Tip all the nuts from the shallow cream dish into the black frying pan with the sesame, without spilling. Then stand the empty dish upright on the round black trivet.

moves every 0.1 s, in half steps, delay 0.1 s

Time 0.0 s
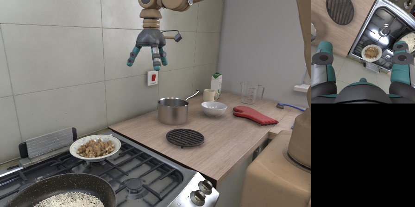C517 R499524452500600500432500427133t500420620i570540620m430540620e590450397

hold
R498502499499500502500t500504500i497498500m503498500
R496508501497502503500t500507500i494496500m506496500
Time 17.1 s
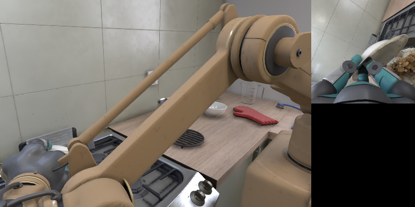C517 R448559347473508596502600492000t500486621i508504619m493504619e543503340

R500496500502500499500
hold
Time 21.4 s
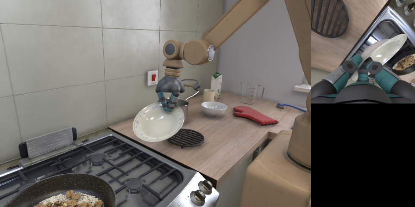C517 R519567453490599487442484421000t500486621i508504619m493504619e588453405

R571522570480522517500
R571524570482522519500
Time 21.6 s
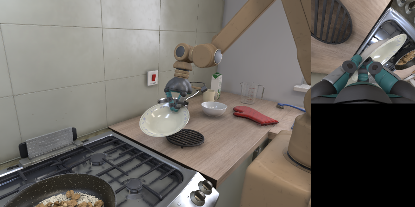C517 R528570463480596479435472429000t500486621i508504619m493504619e591455413

R572528566482522519500
R570532565482522519500
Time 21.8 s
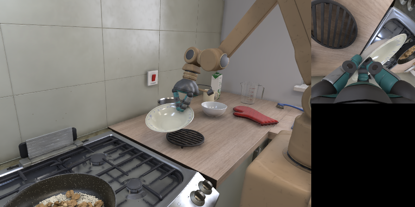C517 R533572468474593476433464435000t500486621i508504619m493504619e592455416

R568536565483522522500
R569540563483520522500
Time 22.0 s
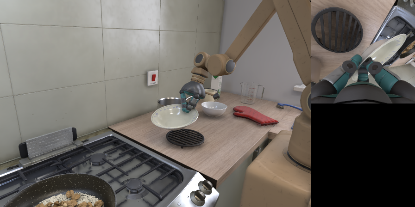C517 R541576475465589472431455443000t500486621i508504619m493504619e594458423

R566544558485520521500
R559548553488520519500
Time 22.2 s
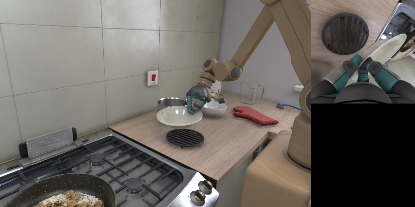C517 R548581482456584470431446451000t500486621i508504619m493504619e596463431

R547550544488516517500
R534548531492512512500
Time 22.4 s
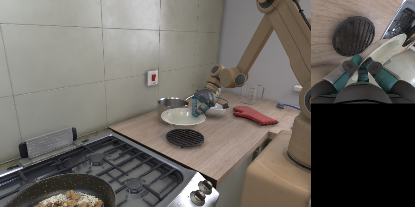C517 R554586488448580470431440459000t500486621i508504619m493504619e599468439

R523540520495508509500
R512528508498504506500
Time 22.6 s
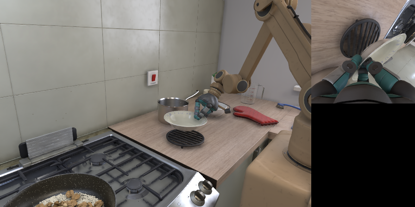C517 R557592491444577470432436463000t500486621i508504619m493504619e602473445

R507516504499502502500
R502506501
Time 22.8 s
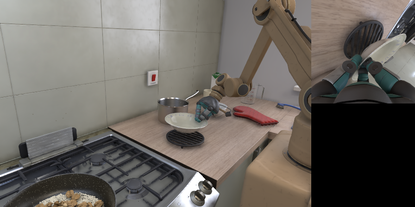C517 R558595492442576471433435464000t500486621i508504619m493504619e602477449

hold
R501498498499500502500
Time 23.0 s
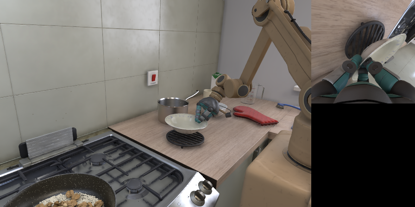C517 R558595492442576471432435464000t500486621i508504619m493504619e602477449

hold
R501502498498500501500
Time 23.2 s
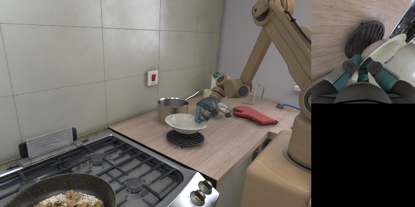C517 R558595492442576471433435464000t500486621i508504619m493504619e602477449

R501508496
R502516494500500500500
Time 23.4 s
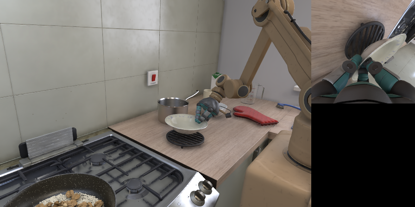C517 R558596491442576470432435465000t500486621i508504619m493504619e602478449

R502522494501500498500
R501522496501500498500
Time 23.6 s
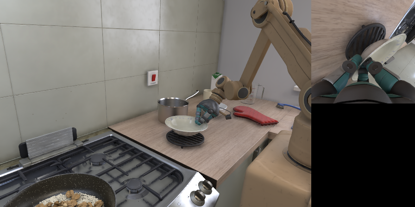C517 R558598491443577471432436465000t500486621i508504619m493504619e602479450

R501518498
R500512500
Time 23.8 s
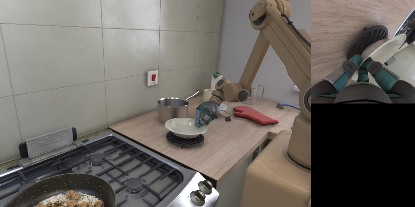C517 R558601490444577471431437464000t500486621i508504619m493504619e601480451

R500506500
R502502499
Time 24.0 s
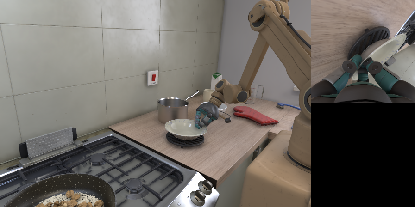C517 R558602491444577471431437464000t500486621i508504619m493504619e601482452

hold
hold
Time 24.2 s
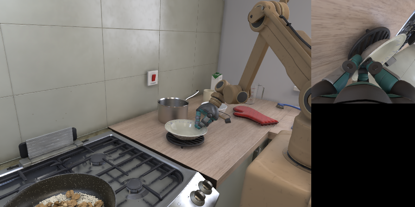C517 R558602490444577471431437464000t500486621i508504619m493504619e601482453

R500498500
hold
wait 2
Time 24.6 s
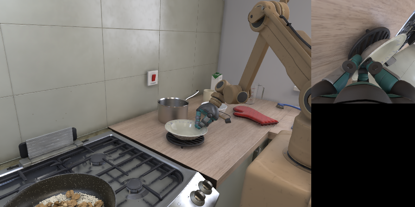C517 R558602490444577471431437464000t500486621i508504619m493504619e601482453

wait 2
R499500498500500500500t500526478i475486469m525486469
Rt500515488i488493486m512493486
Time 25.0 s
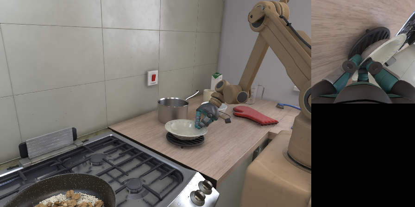C517 R558602490444577471431437464000t500486621i508504619m493504619e601482453

Rt500498496i506503498m494504498
Rt500487499i517510502m483510502
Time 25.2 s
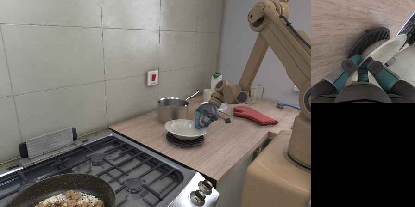C517 R558603490444578471431437464001t500485621i508505619m492504618e601482452

Rt500486498i521512503m478512503
Rt500485498i520512501m480512501
